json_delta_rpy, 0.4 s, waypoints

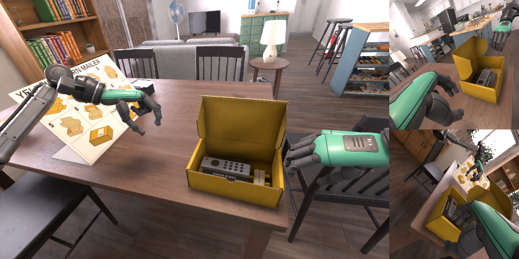R 500 -106 865, 21 23 -95, 2 97 24, 45, tips 15 17 124, 21 79 124, 4 75 125, -13 75 122, -28 75 110. L 539 288 916, -6 -41 -91, -73 64 -24, 33, tips 15 -23 125, 24 -71 125, 6 -71 125, -10 -40 66, -21 -39 59. Base. Head 18 22. Camera 209 29 1187, 75 29 -60, 30 -95 -8

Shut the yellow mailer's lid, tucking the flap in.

{"right": {"position": {"x": 1.8, "y": -38.7, "z": 28.6}, "rotation": {"roll": 1.9, "pitch": 3.2, "yaw": -6.8}, "grip": 0.59, "thumb": {"thumb_x": -0.1, "thumb_y": -6.6, "thumb_z": 0.2}, "index": {"index_x": -0.2, "index_y": 3.6, "index_z": 0.6}, "middle": {"middle_x": 0.0, "middle_y": 7.0, "middle_z": 0.0}, "ring": {"ring_x": 0.0, "ring_y": 7.6, "ring_z": 0.0}, "little": {"little_x": 0.9, "little_y": 8.6, "little_z": -0.2}}, "left": {"position": {"x": 0.0, "y": -0.1, "z": -0.8}, "thumb": {"thumb_x": -0.2, "thumb_y": 0.1, "thumb_z": -0.6}, "index": {"index_x": 0.0, "index_y": 0.1, "index_z": 0.0}, "middle": {"middle_x": 0.0, "middle_y": 0.1, "middle_z": 0.0}, "ring": {"ring_x": 0.0, "ring_y": -0.1, "ring_z": -0.1}, "little": {"little_x": 0.2, "little_y": 0.1, "little_z": 0.0}}}
